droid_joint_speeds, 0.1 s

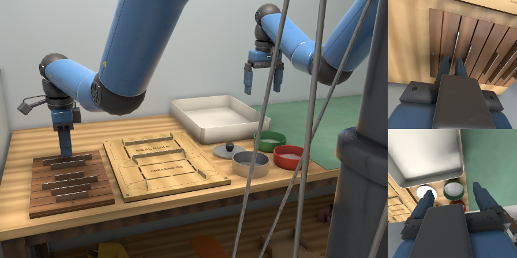R joints 0 32 81 0 -113 1, 612 -211 152, 0 0 -100, 0 -100 0, 94. L joints 20 28 66 0 -95 -109, 571 399 37, 0 0 -100, -100 -2 0, 18. Torso joints 704. Base. Camera -406 377 446, 88 -31 -35, -33 -94 1

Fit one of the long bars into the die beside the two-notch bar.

[0.00, 0.00, 0.00, 0.00, 0.00, 0.00, 0.00, 0.01, 0.02, -0.20, 0.00, 0.18, -0.01, 0.81, 0.000, 0.000, 0.000, 0.00]
